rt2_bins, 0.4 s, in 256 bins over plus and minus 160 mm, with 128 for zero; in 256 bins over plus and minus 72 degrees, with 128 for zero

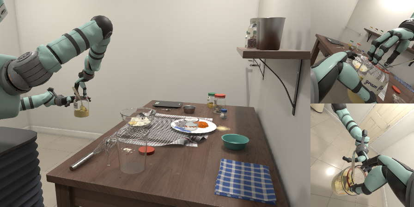R 504 -129 199, 0 0 -100, 34 94 0, 53, tips 13 10 105, 17 75 105, 3 75 105. L 520 -104 152, -44 -88 -18, -88 46 -10, 81, tips 12 32 89, 18 -110 90, 3 -110 91. Camera -612 -887 468, 93 28 -24, 29 -96 0

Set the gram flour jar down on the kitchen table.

0 130 114 133 128 128 122 136 128 128 128 128 128 128 128 128 128 155 179 130 128 128 128 0 128 128 128 128 128 128 128 128 128
